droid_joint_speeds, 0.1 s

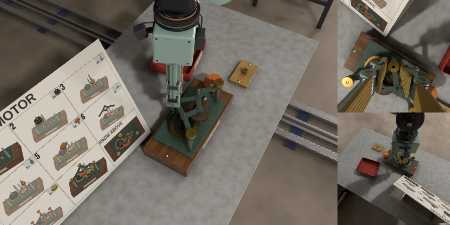R joints -21 45 90 0 44 88, 826 305 146, 0 0 -100, -92 -39 0, 32. Torso joints 155. Camera 1309 573 834, -50 -30 -81, -51 86 0

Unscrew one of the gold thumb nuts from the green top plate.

[0.00, 0.00, 0.00, 0.00, 0.00, 0.47, 0.89, 0.000]
